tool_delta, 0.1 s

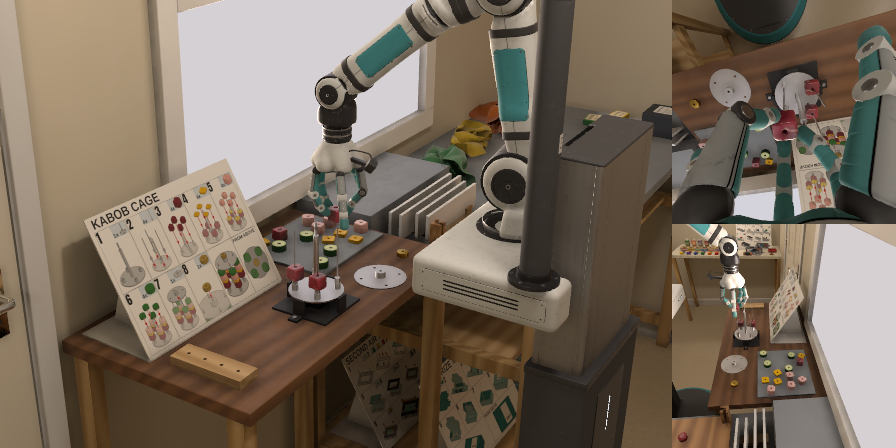R 3 831 1957, 0 100 0, -98 1 19, 29, tips 0 -20 147, 104 -34 136, 14 19 147, -14 19 147, -104 -34 136. Base. Camera 1918, 0 41 91, 100 0 0

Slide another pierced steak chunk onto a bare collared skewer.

R500498513500500500485t500504499i500500500m499499499r502497499l499500500
